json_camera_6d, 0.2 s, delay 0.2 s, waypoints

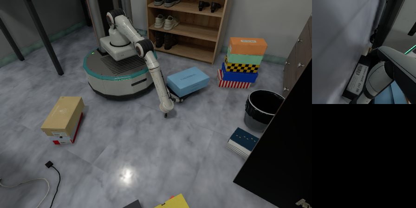R 149 -79 1546, 67 -18 72, -70 -48 53, 136, tips 23 -28 168, 29 158 171, 5 161 170, -18 161 166, -40 152 143. Base. Camera 1060, -2 -72 -70
{"arm": {"position": [0.149, -0.079, 1.546], "rotation": [-0.253, 0.858, 0.447, -0.697, -0.482, 0.530], "gripper": 0.136, "thumb": [0.023, -0.028, 0.168], "index": [0.029, 0.158, 0.171], "middle": [0.005, 0.161, 0.170], "ring": [-0.018, 0.161, 0.166], "little": [-0.040, 0.152, 0.143]}, "base": [0.000, 0.000, 0.000]}

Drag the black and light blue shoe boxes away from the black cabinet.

{"arm": {"position": [0.148, -0.080, 1.548], "rotation": [-0.251, 0.858, 0.448, -0.697, -0.481, 0.532], "gripper": 0.136, "thumb": [0.019, -0.003, 0.174], "index": [0.030, 0.139, 0.177], "middle": [0.006, 0.156, 0.170], "ring": [-0.016, 0.152, 0.170], "little": [-0.040, 0.152, 0.143]}, "base": [-0.013, 0.002, 0.019]}
